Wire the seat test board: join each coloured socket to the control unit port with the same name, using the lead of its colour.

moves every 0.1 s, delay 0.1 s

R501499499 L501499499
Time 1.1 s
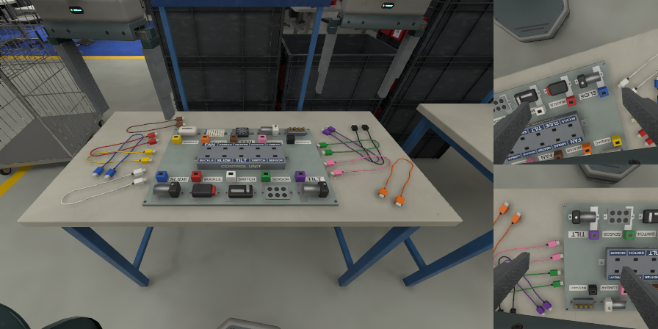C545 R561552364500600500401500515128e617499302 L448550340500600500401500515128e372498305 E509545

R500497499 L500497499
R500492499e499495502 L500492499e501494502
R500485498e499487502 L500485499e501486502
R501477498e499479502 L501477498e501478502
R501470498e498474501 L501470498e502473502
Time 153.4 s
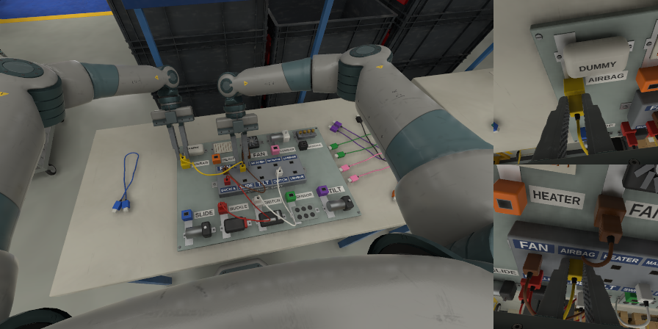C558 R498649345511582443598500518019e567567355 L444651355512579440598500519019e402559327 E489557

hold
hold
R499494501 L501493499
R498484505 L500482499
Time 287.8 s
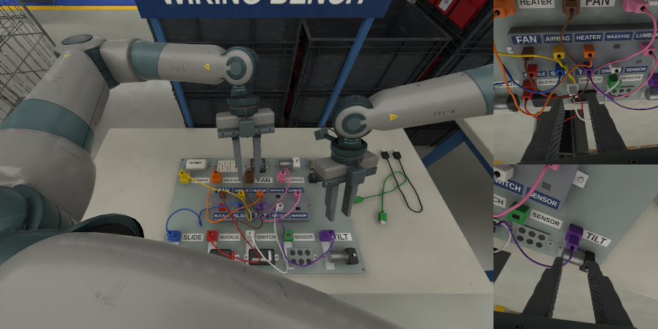C558 R561628296513590458595500530036e625530303 L502616318507588452599500514033e413562360 E519557

R506466501511476506500
R509467502511477507503
R513469505511477507500 L499497499
R518473507510477508500
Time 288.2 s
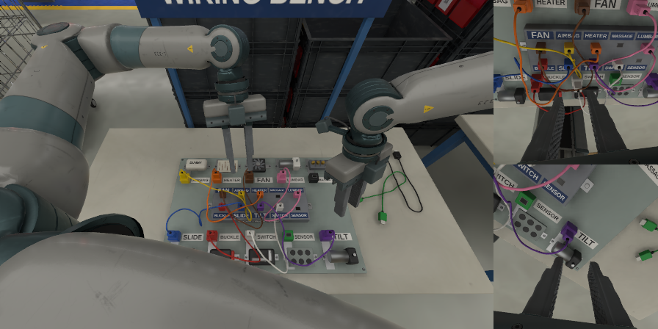C557 R563618297517595474585500553039e628519297 L498610319508588454598500517033e409558359 E519557

R523478510509476508500
R526483511509476509500
R528488513508476509500
R530492514508477510500e540511449
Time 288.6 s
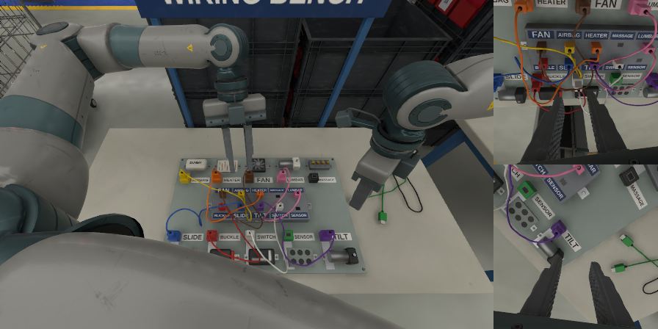C557 R569610300513599488568500573039e638516286 L498609319508588454598500517033e409558359 E519557

R530495514507477511500
R531497515507477511503
R530499514506477511500
R531500515506476511500
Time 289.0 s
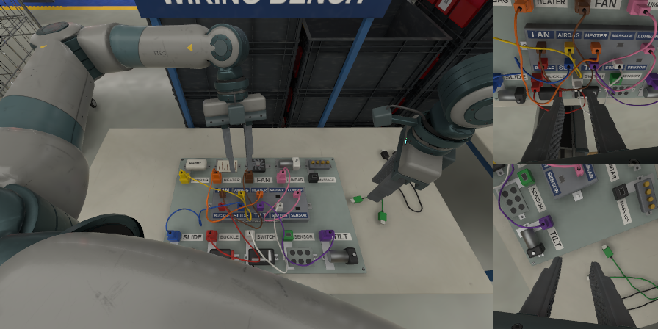C557 R578608305502600498548501588042e650520269 L498609319508588454598500517033e408558359 E519557

R531501514505476512500
R531501514504476512500
R531502513503477513500
R531502511502477513500
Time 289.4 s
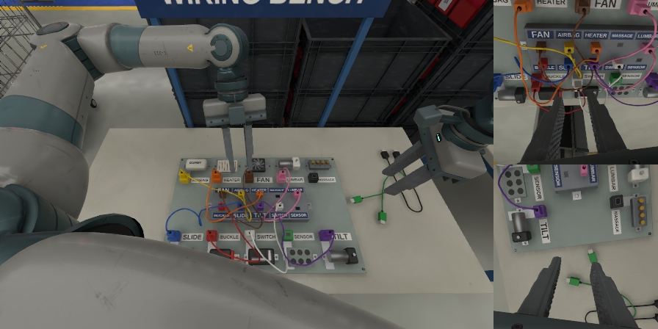C557 R588608310489599502523500597042e659529253 L498609319508588454598500517033e408558359 E519557

R532503510501476513500
R532503505501476512503e507515480
R530505499500476512500
R525508491499476512500
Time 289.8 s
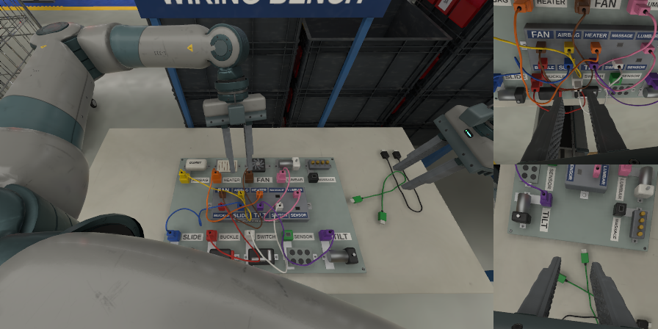C557 R597609313476597499501501600042e663535244 L498609319508588454598500517033e408558359 E519557

R518512483498476513500
R512517480497476513500
R508523481496477512500
R506528486496477512500
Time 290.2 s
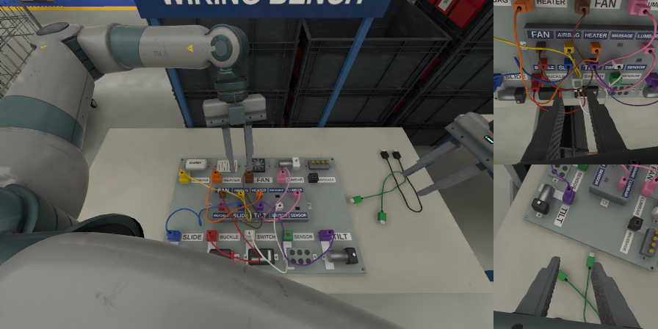C557 R605613310463592489472500596045e664540239 L498610319508588454598500517033e408558359 E519557

R506531490495477511500
R505533494494476511500e493518533
R505533496493476511500e490517539
R504533497492476510500
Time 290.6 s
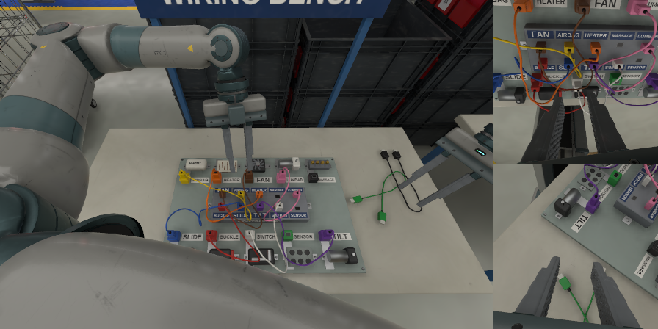C557 R608623306456586474449500586045e663546244 L498610320508588454598500517033e408558359 E519557

R504533498492477509500
R504533499492477509500
R505533499491477508500
R505533500490476508500
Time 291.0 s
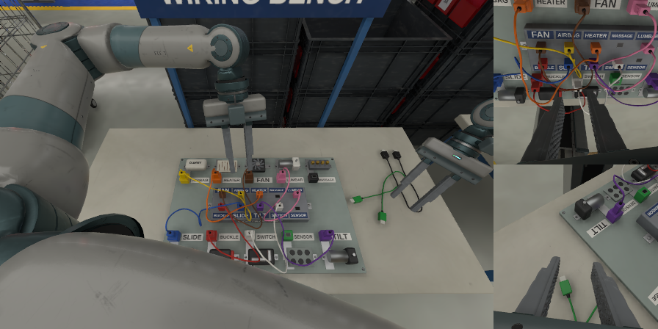C557 R609633305456578455429500570045e659552258 L498609319508588454598500517033e408558359 E519557

R505533500490476507500
R504532500490477506500
R503529500490479505500
R503526499492483503500e472523537
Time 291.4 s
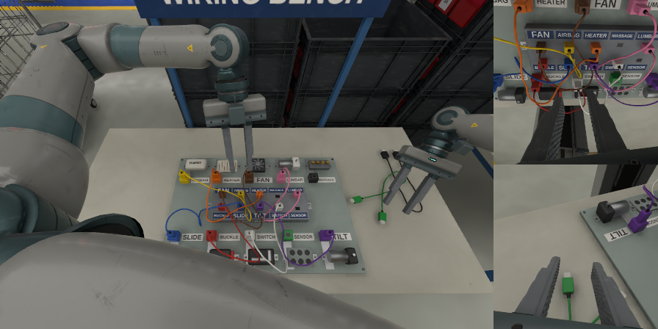C557 R611644306463568436413500550045e652562273 L498609319508588454598500517033e408558359 E519557

R503523499495488502500e478518527
R503518499497493501500
hold
hold
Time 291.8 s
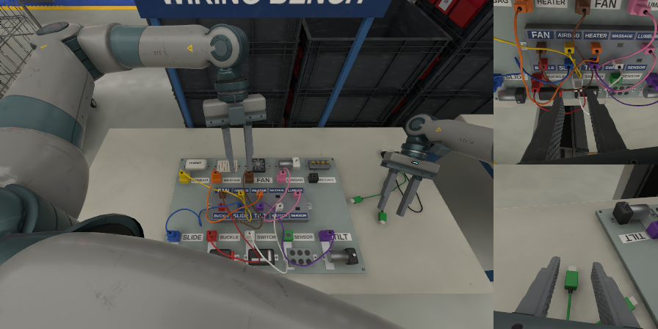C558 R613652305472561426407500536045e645568282 L498609319508588454598500517033e408558359 E519557

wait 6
L499499499
hold
hold
R499508498500500500489
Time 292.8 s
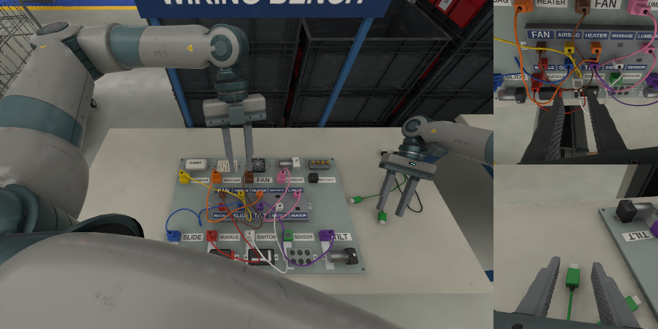C557 R613653306473561426406500534045e644569283 L498609319508588454598500517033e408558359 E519557

R499516497
R499521497
R499519498
R499514499
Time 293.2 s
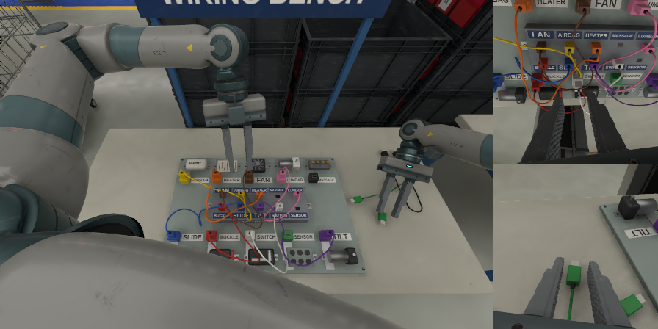C557 R613657305473561426406500535034e643571283 L498609319508588454598500517033e408558359 E519557

R499509499
hold
hold
hold
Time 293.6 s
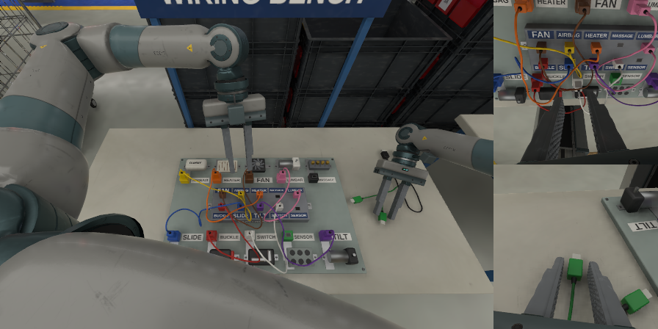C558 R613661305473561426406500534034e642574284 L498609319508588454598500517033e408558359 E519557

R499500499500499500466
hold
hold
hold
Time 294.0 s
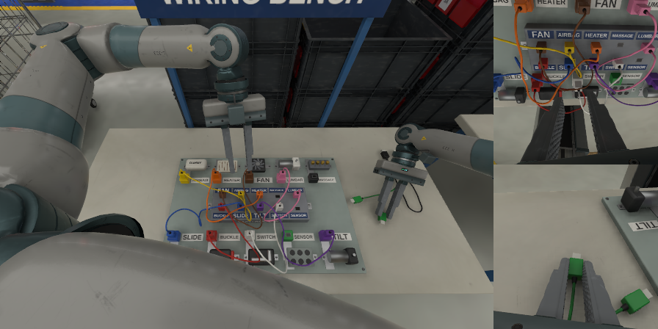C557 R613661305473561425406500534019e641574284 L498609319508588454598500517033e408558359 E519557

hold
hold
R504491503502504499500
R509481509504508498500
R517465518506513497500
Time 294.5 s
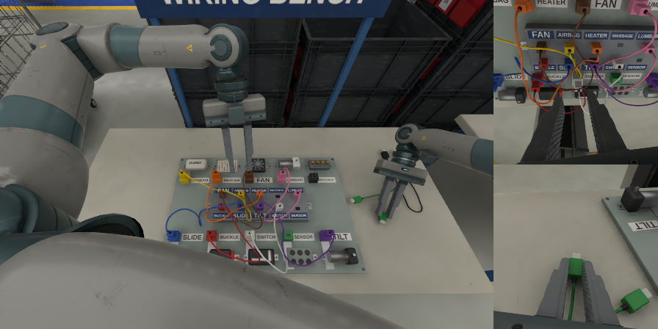C558 R613660306472561426406500535019e642574284 L498609319508588454598500517033e408558359 E519557

R523454524507517497500e516468487
R527446529508519496500
R528443532508521495500
R529442533508521495500
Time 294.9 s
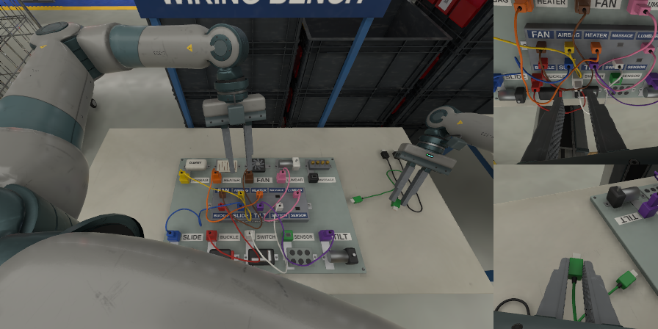C557 R620647314462568437414500551019e647565279 L498609319508588454598500517033e408558359 E519557

R528441532507521494500
R524441529507521494500
R518441525507521493500
R509442518507522493500e512465480
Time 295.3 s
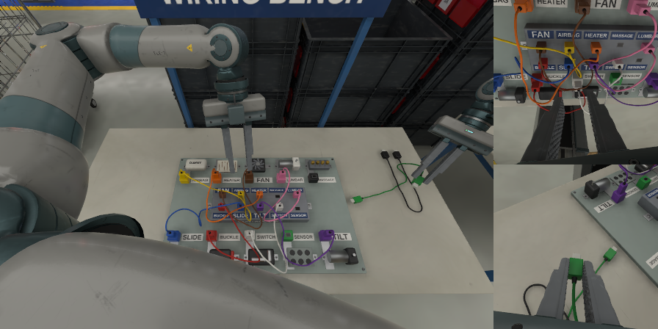C558 R629629324454575453428500570019e651554274 L497609319508588454598500517033e408558359 E519557

R501442513506522493500e513464475 Le500497501
R496442509506522493500e513466471
R494441508505521492500
R494442508505521492500
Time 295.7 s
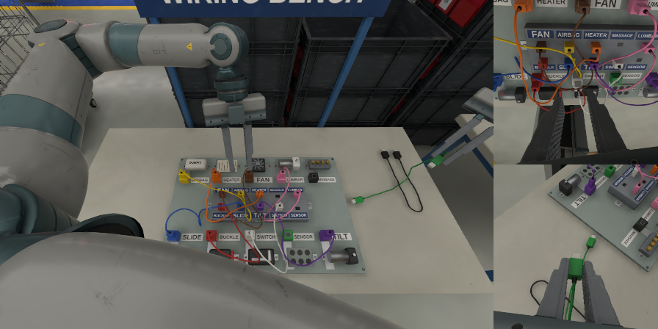C558 R630611329452582470447500585019e656543266 L498609319508588454598500517033e408557359 E519557

R494442508504521492500
R494442508504522491500
R496442509503522491500
R499442511503521491500e497468491
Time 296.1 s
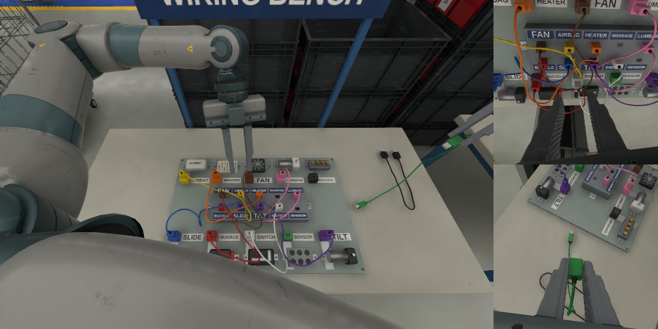C557 R629593332455588485468500595019e658534257 L498610319508588454598500517033e408557359 E519557

R503444514502521491500 L500500499500500500503
R507447519501521491500 L510500501500499500500
R512450523501522490500 L522501503
R517454526500521490500 L540502506499498499500
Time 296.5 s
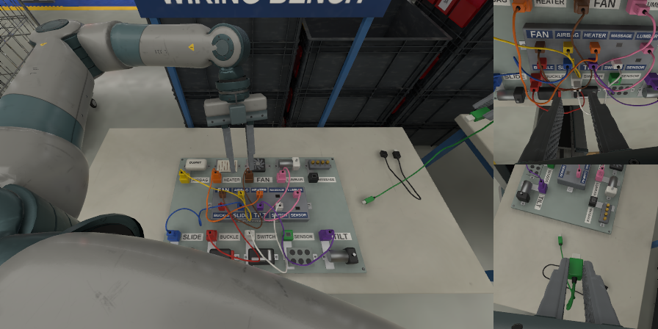C557 R630577336460592495488500599019e658524254 L498609319508588454598500518036e409557360 E519557

R521458528500521490500 L555503508498498499504
R523463530499521490500 L565504509498498499500
R524467530499522490500 L569504510498498499500
R524472530499522490500 L570505510499497499500
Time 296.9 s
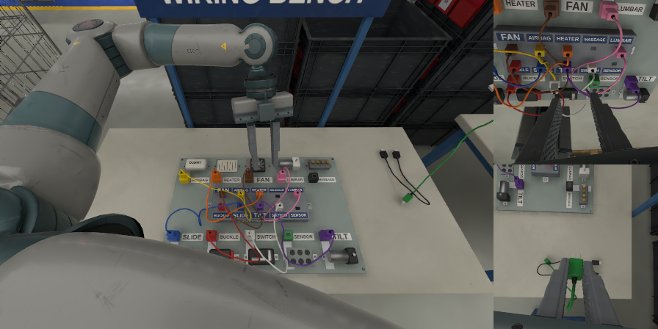C557 R637563346471596503514501599019e653516259 L516610322509587452598501519040e423558363 E519557

R523476528498521490500e477479529 L570506510499497499504
R522479527498521490500 L570507509499497499500
R521481525497521490500 L570510510499497499500
R519483523496522490500 L568516510499497499500
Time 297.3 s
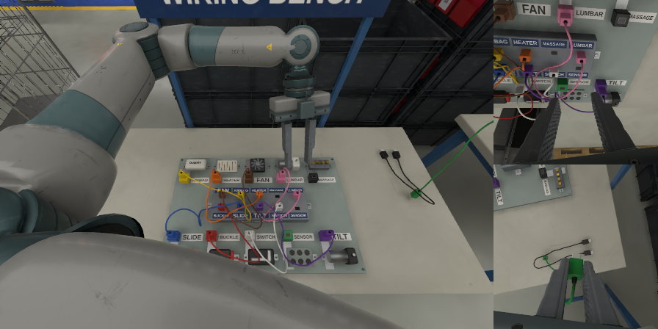C557 R644556355482598506537501593019e647509266 L538613326510586451598501522044e444560365 E519557

R517484520495522490500 L564523509499497499500
R514483517495521491500 L553532508499497499500
R511483514495521491500 L541537506
R508483510495518492500 L528536504499498498500
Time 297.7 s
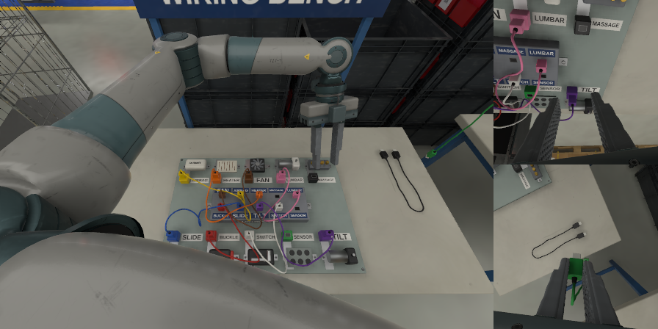C558 R650551361493600504558501582019e638505276 L558620328512585449597501524044e463564363 E519557

R505485507496514494500 L518529502
R502489503497509496500 L509519501
hold
hold
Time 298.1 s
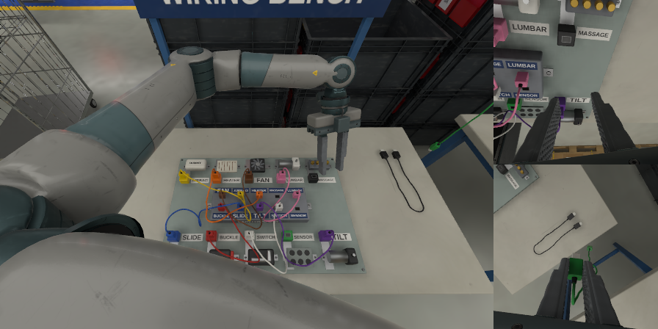C558 R653547364499600500569501572019e631503284 L564629329513585448597500526044e470570361 E519557

R498498498 L500500499
hold
hold
hold
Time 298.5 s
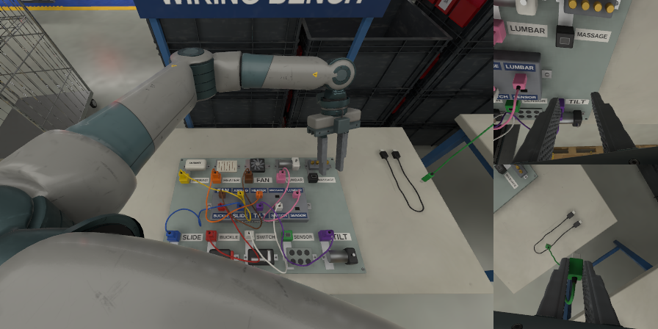C558 R653547364500600500570500571019e630502285 L564630329514585449597500526044e470571361 E519557

hold
R497499498
R496499498 L498498499
hold
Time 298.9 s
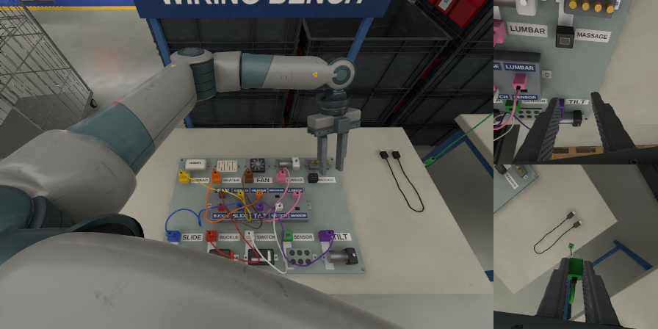C558 R653547364500600500570500571019e630502285 L564630329514585449597500526044e470571361 E519557

hold
hold
hold
hold
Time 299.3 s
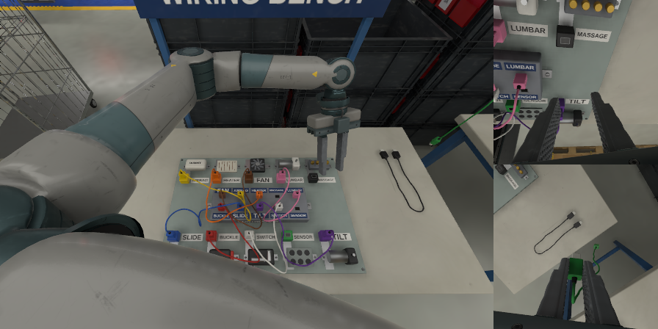C558 R652547364500600500570500571019e630502284 L564630329514585449597500526044e470571361 E519557

hold
hold
hold
hold
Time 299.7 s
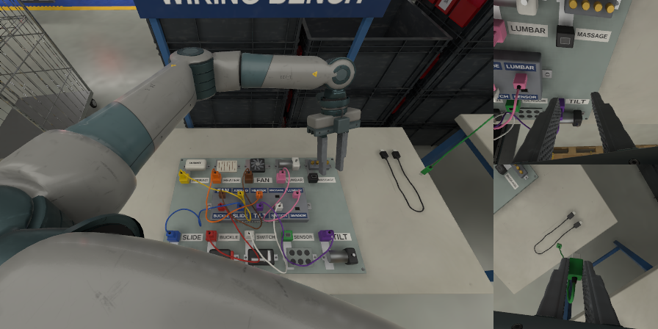C558 R652547364500600500570500571019e630502284 L564630329514585449597500526044e469571361 E519557

hold
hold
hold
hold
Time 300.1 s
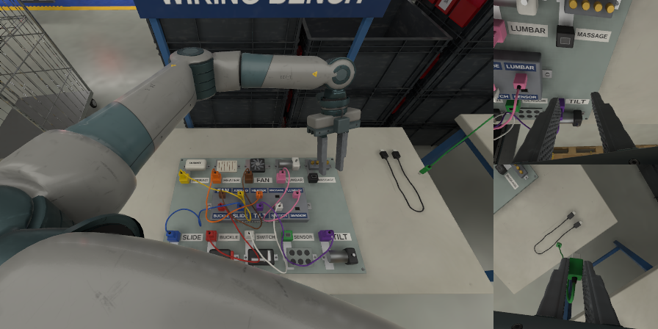C558 R652547364500600500570500571019e630502284 L564630329514585449597500526044e469571361 E519557

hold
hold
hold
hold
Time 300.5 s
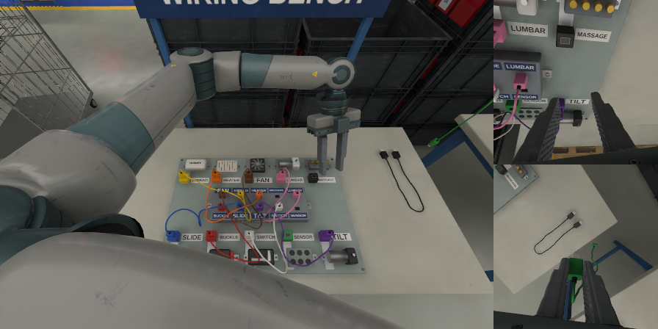C558 R652547364500600500570500571019e630502284 L564630329514585449597500526044e469571361 E519557

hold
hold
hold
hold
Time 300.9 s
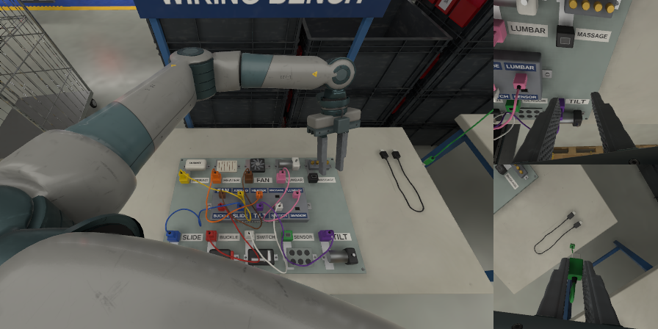C558 R652547364500600500570500571019e630502284 L564630329514585449597500526044e469571361 E519557

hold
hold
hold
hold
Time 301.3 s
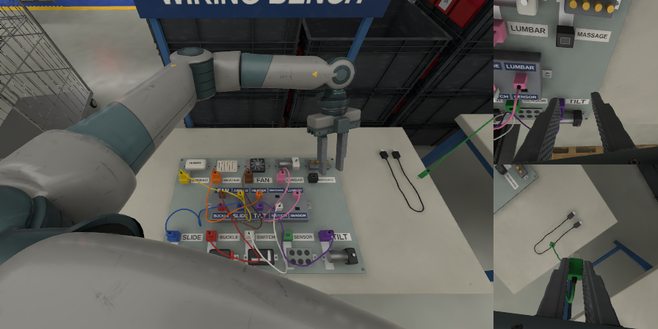C558 R652547364500600500570500571019e630502284 L564630329514585449597500526044e469571361 E519557

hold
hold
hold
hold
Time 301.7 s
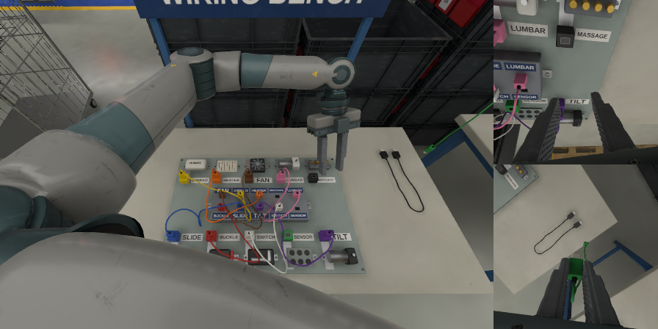C558 R652547364500600500570500571019e630502284 L564630329514585449597500526044e469571361 E519557

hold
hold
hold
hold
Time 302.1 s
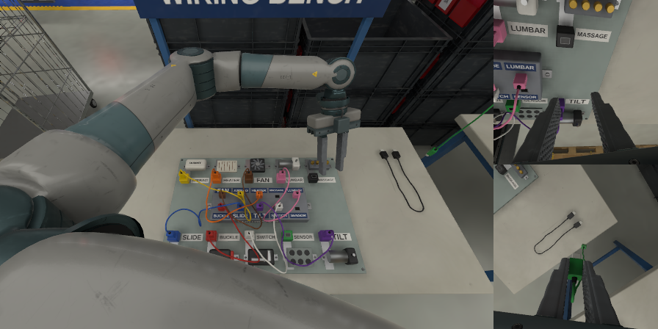C558 R652547364500600500570500571019e630502284 L564630329514585449597500526044e469571361 E519557

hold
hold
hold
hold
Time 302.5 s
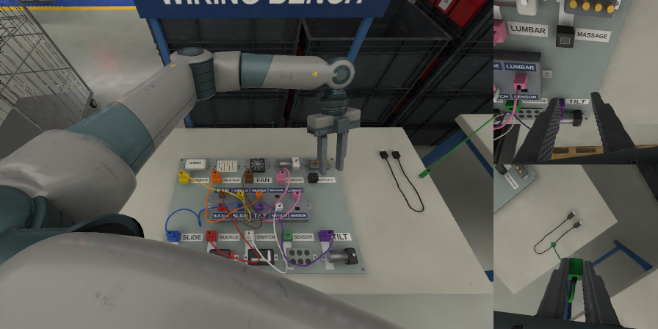C558 R652547364500600500570500571019e630502284 L564630329514585449597500526044e469571361 E519557

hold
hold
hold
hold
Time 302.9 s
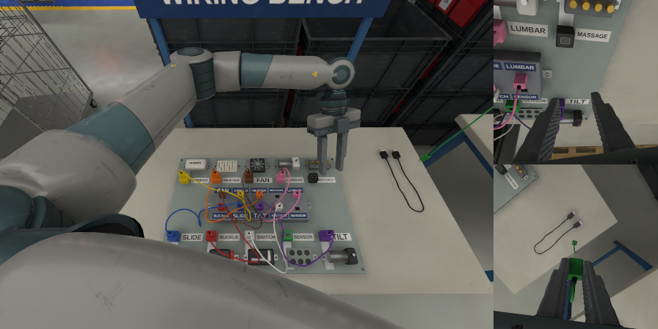C558 R652547364500600500570500571019e630502284 L564630329514585449597500526044e469571361 E519557

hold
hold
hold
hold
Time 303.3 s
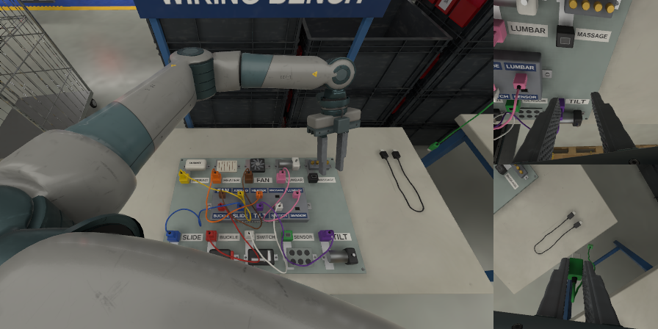C558 R652547364500600500570500571019e630502284 L564630329514585449597500526044e469571361 E519557

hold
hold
R496488498501501500500
R495478497
